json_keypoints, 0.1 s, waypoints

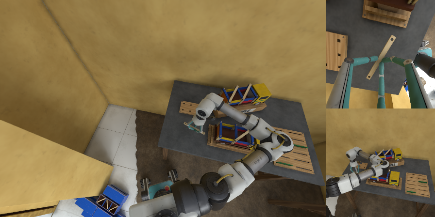R 402 -330 882, 1 1 -100, -69 72 0, 8, tips 0 -15 198, 5 6 197, -5 6 197. Base. Camera 105 -27 1811, 48 -12 -87, -26 -97 0
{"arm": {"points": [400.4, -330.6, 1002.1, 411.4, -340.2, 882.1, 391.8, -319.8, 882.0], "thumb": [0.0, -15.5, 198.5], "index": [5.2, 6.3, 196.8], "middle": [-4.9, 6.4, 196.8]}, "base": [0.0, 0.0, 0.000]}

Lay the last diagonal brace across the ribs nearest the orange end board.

{"arm": {"points": [378.9, -370.5, 1067.8, 390.7, -373.2, 948.0, 372.8, -364.4, 947.7], "thumb": [0.0, -4.4, 195.1], "index": [-0.6, -0.7, 193.9], "middle": [-0.1, 0.2, 194.3]}, "base": [0.0, 0.6, 0.000]}
